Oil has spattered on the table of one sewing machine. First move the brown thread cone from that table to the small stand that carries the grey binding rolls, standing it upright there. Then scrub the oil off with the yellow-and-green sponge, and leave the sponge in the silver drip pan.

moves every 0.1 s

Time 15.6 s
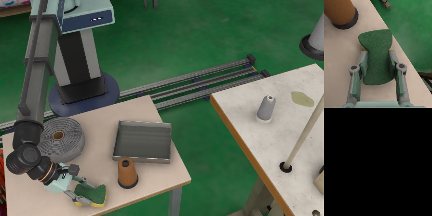C548 R441728362566575492488500401038e401682391

hold
R504491502
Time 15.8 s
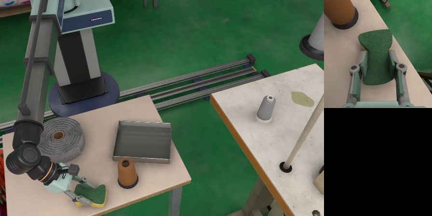C548 R441728362566575492488500401038e401682391

R508477504
R513458506
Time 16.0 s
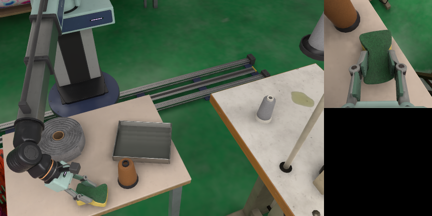C548 R443724363566575492488500401037e402680392

R515443508
R516435510
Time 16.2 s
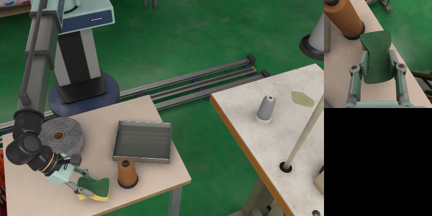C548 R445715364566575492488500401037e404673393

R518431511
R521431513
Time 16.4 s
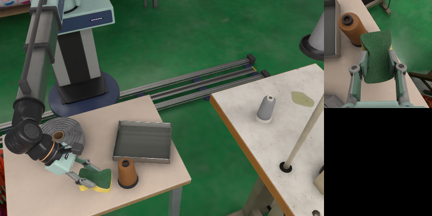C548 R448704366566575492488500401037e407663395

R524434515
R531441520
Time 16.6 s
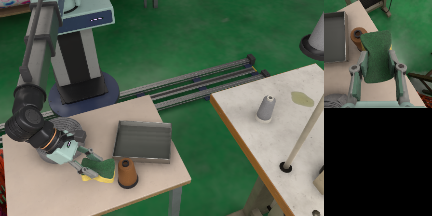C548 R452693368566575492488500401037e410654397

R539449526
R547461533
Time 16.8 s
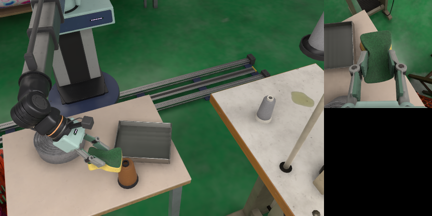C548 R456686371566575492488500401037e415646400

R552473538
R555483541500501500500
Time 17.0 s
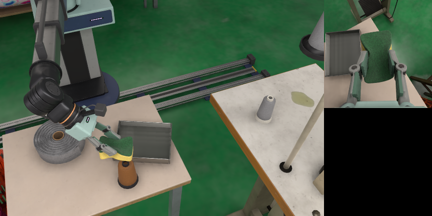C548 R464681377566575492488500401037e421641406

R557488543
R558490543
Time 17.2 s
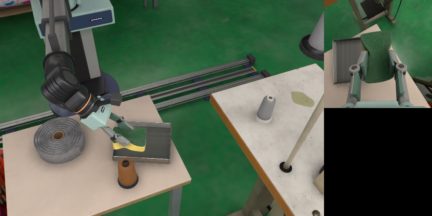C548 R476679386565575491487500401037e429639413

R558491544500501499500
R558492543
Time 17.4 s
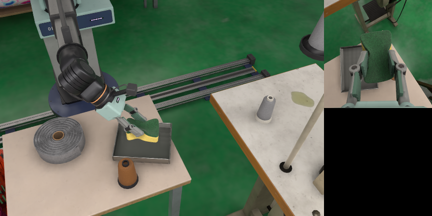C548 R485677393565575491486500401037e437638420

R558493543
R559493543500501500500
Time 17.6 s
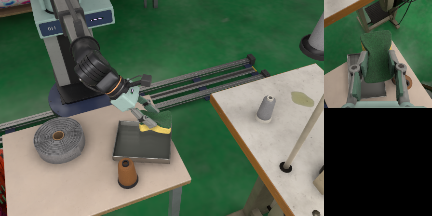C548 R494676400566575491486500401037e445637426

R559494542
R560494541500501500500
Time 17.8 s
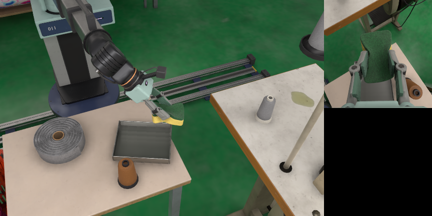C548 R504675407565575490485500401037e453636433

R560496541
R561497540
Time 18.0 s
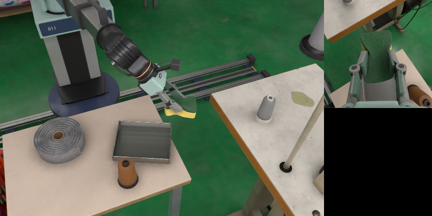C548 R513674413565575490485500401037e462636439

R561498539500501500500
R562499537
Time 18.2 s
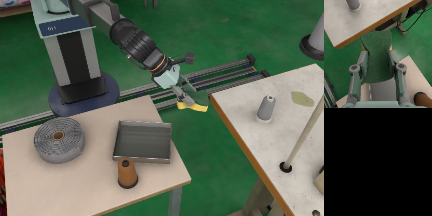C548 R523674419565575490484500401037e470635444

R563501536
R564502535500501499500
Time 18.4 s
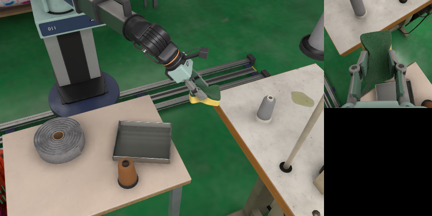C548 R533674425565575489484500401037e479635450

R564503535
R565504534500501499500
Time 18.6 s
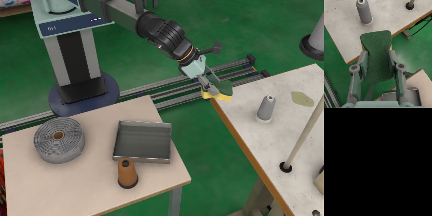C548 R543675431565575489483500401037e488636455

R565505533500501500500
R566506531
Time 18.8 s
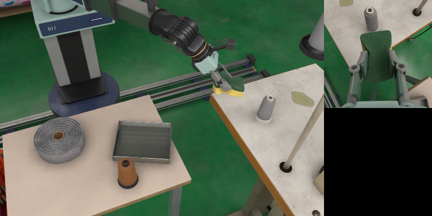C548 R551676435565575489483500401037e497637459

R566507530500501500500
R566508529
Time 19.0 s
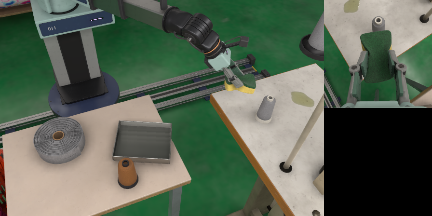C548 R562677440565575488483500402037e507637463

R566509529
R566510528500501500500
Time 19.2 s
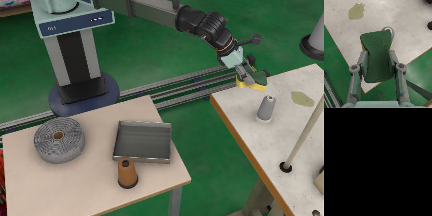C548 R575678446565575488482500402037e516638467

R567511527
R567511527
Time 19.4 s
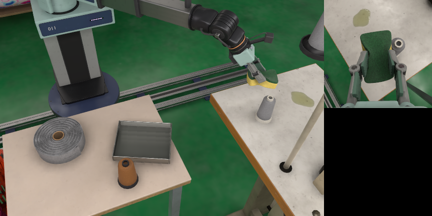C548 R586680450565575488481500402037e526640471

R567511527500501499500
R566512527
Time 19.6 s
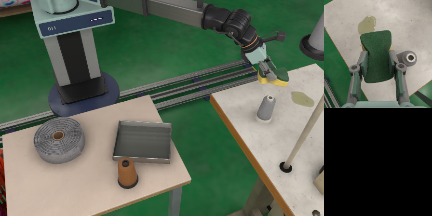C548 R596682454565575487481500402037e536641474

R564516526
R559524524500501500500
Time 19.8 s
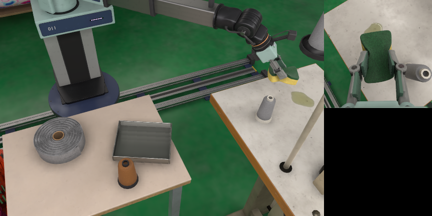C548 R607684459565575487481500402037e546643478

R552532522
R542539519
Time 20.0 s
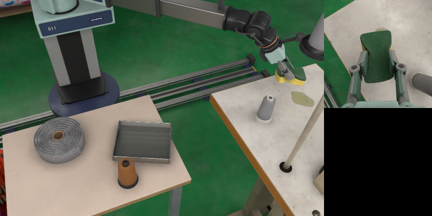C548 R615690462565575487480500402037e555647481

R533546515
R524550512
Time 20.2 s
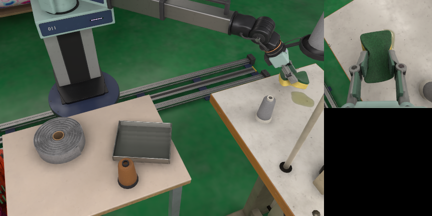C548 R620697465565575487480500402037e560653484

R517551509
R512545507
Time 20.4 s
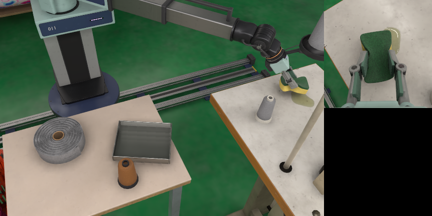C548 R623705466565575486480500402037e563661485

R508536505
R505523503
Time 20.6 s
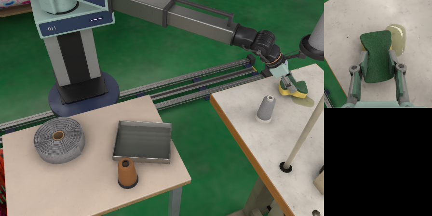C548 R624711467565575486480500402037e565667486

hold
hold
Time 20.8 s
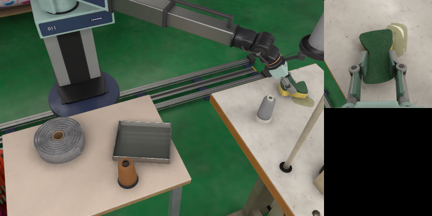C548 R624712467565575486480500402038e565669486

hold
hold
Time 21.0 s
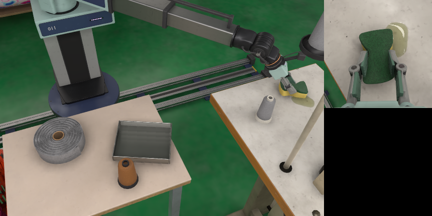C548 R624712467565575486480500402038e565669486

hold
R511504498
